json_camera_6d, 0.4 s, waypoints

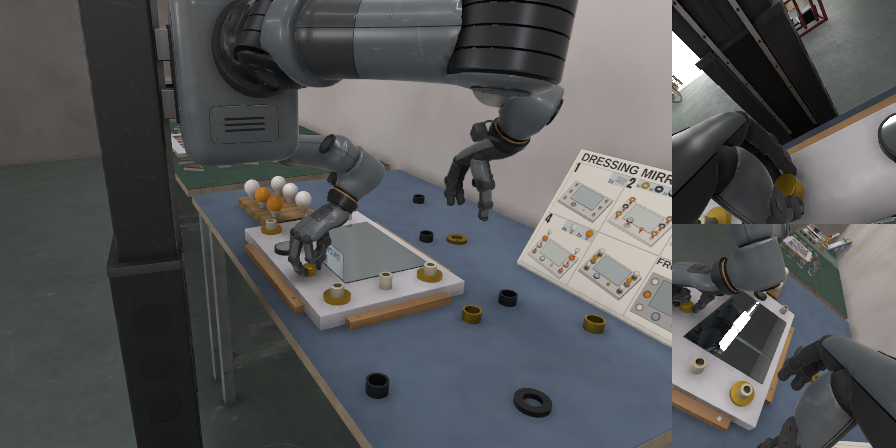R 238 -35 916, -1 93 36, -35 -34 87, 68, tips 17 4 124, 27 89 125, 6 89 124, -13 41 67. L -57 84 1045, -7 92 39, 81 -17 56, 20, tips 16 -25 124, 25 -61 125, 6 -62 125, -14 -43 56. Base. Camera 507, 1 -93 -36
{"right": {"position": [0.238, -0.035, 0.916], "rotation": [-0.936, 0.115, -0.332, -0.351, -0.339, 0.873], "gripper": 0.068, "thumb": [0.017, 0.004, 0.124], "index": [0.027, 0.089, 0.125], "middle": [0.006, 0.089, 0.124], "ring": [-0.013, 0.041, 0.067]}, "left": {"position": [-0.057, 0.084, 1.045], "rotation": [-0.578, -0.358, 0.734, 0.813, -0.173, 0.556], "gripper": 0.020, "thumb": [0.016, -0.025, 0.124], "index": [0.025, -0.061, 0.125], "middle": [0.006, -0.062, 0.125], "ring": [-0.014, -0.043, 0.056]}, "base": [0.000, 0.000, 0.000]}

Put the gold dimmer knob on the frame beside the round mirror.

{"right": {"position": [0.238, -0.035, 0.916], "rotation": [-0.936, 0.115, -0.333, -0.352, -0.339, 0.873], "gripper": 0.068, "thumb": [0.017, 0.004, 0.124], "index": [0.027, 0.089, 0.125], "middle": [0.006, 0.089, 0.124], "ring": [-0.013, 0.041, 0.067]}, "left": {"position": [-0.057, 0.084, 1.045], "rotation": [-0.578, -0.359, 0.733, 0.813, -0.173, 0.556], "gripper": 0.024, "thumb": [0.016, -0.023, 0.124], "index": [0.025, -0.063, 0.125], "middle": [0.006, -0.064, 0.125], "ring": [-0.013, -0.042, 0.056]}, "base": [0.000, 0.000, 0.000]}
